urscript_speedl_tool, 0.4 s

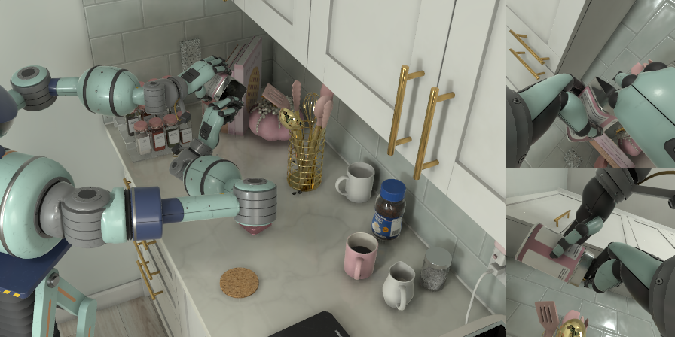R -40 864 1381, 74 -5 67, 0 -100 -7, 0, tips 15 40 124, 24 51 126, 7 53 125, -10 44 55. L -94 838 1437, 37 67 65, -57 71 -41, 68, tips 15 -8 124, 21 -91 125, 3 -91 125, -13 -91 121. Camera 1197, 0 61 79, 100 0 0

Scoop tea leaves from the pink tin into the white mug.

speedl(in_tool([-0.018, 0.023, -0.002, 0.02, -0.06, 0.38]), a=5) # right
rq_move(255) # right
set_thumb([0.004, 0.000, 0.000]) # right
set_index([0.000, 0.002, 0.000]) # right
set_middle([0.000, 0.000, 0.000]) # right
set_ring([0.000, 0.000, 0.000]) # right
speedl(in_tool([0.000, 0.000, 0.000, 0.00, 0.00, 0.00]), a=5) # left
rq_move(114) # left
set_thumb([0.000, 0.000, 0.000]) # left
set_index([0.000, 0.000, 0.000]) # left
set_middle([0.000, 0.000, 0.000]) # left
set_ring([0.000, 0.000, 0.000]) # left
